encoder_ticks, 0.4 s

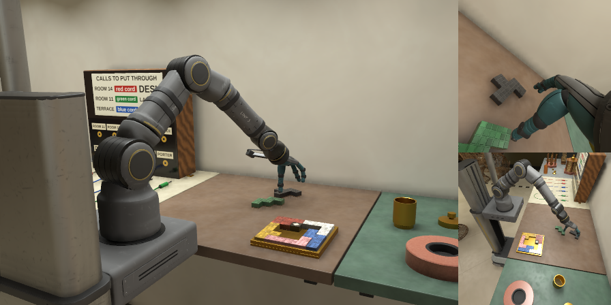R joints 10 41 -8 92 28 2 -23, 617 -163 915, 13 -6 -99, 93 -34 14, 81, tips 12 -11 103, 20 88 105, 5 90 105. Torso joints 577. Base. Camera -599 -620 1302, 85 48 -21, 48 -88 -3
2167,2520,1955,3091,2370,2074,1792,81,12,-11,103,20,88,105,5,90,105,577,0,0,2048

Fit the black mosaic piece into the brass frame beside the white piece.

1964,2693,1703,2849,2419,2315,1986,81,12,-11,103,20,89,104,5,90,105,577,0,0,2048
